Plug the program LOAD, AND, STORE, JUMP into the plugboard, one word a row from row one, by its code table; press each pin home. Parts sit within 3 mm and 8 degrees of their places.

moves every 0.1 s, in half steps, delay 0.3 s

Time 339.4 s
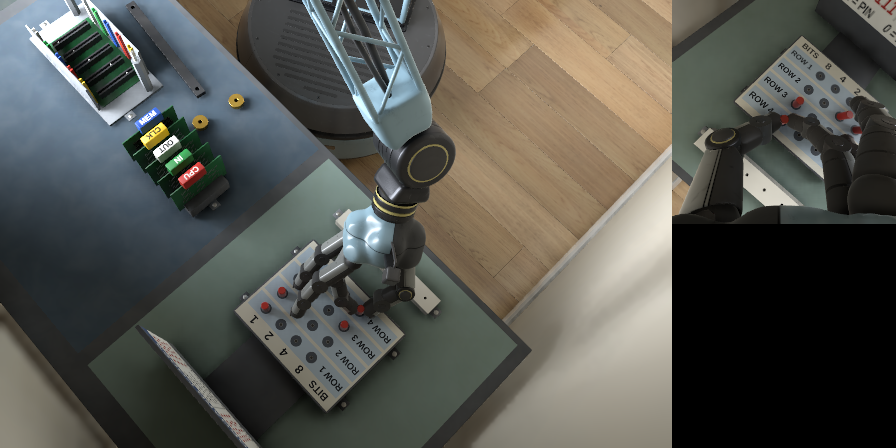C572 R520732292483580443402489514004t500485674i530594676m500512677r470596676e484583380

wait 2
Rt500517492m500473486
R499498502t500501500m500499500
Rt500499500m500501500
R500496500
R498478499t500500499m500500499
R501456503t500500499i500502499m500501499r500502499
R512434523496502500500t500496500i500504498m500505500r500504498
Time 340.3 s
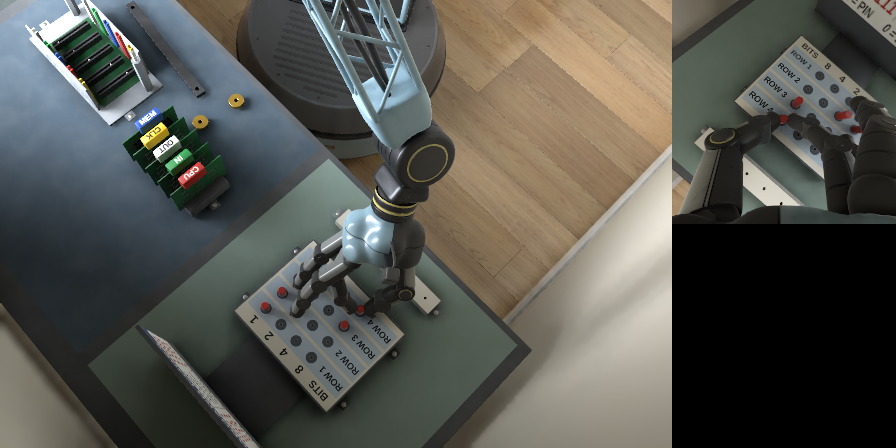C572 R519731292483580443402489514008t500483675i530594676m500514678r470595676e483582380

R525432546492502499500t500497500i500514493m500504500r500514493
R540446572487504501500t500493501i500516491m500507501r500520488
R552466591480508500500t500491501i500520488m500508501
R559484603478508499500t500488501i500514491m500511500r500514490e501518498
R563494604477508498500t500487501i500511492m500512500r500509493e510536493
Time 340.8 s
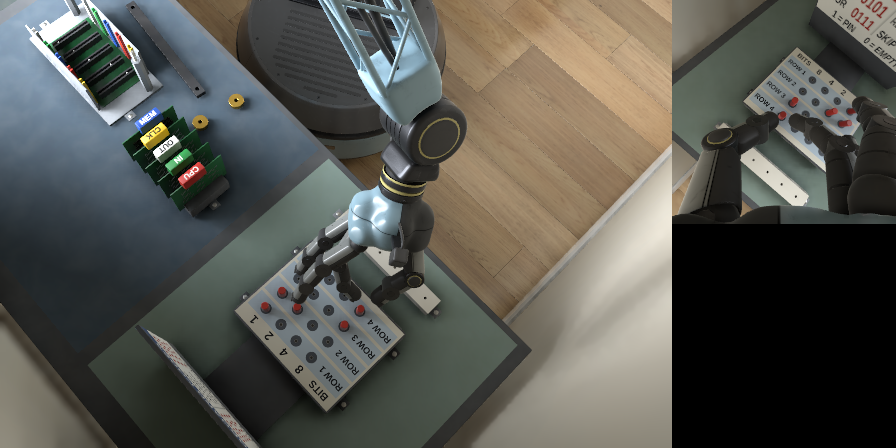C572 R522720296483579441402490516014t500480675i530599674m500517677r470600673e481572382

R561500605476508500500t500487500i500507494m500512500r500507495e523548488
R562502606476508500500t500487500i500505495m500512500r500505496
R562508606480508500500t500487500m500512500
R562510606480506500500t500487500i500502498m500512500
R561510605482506501500t500487500m500512500
